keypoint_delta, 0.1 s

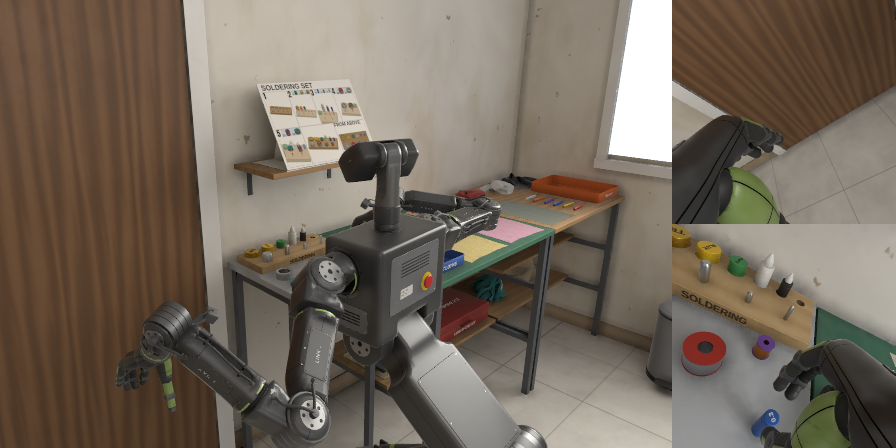R 79 640 1732, -18 98 -7, -59 -5 81, 35, tips 15 23 124, 23 73 125, 7 72 125, -10 40 66, -21 39 59. L -359 647 906, 0 100 0, 75 0 -67, 96, tips 15 12 123, 21 -106 124, 4 -106 125, -13 -107 122, -28 -104 102. Base. Camera 711, 0 31 95, 100 0 0

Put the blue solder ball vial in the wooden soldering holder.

R501515500498500503504501495t500505499i500498500m500498499r500500499l500500499 L500499500 B500500500
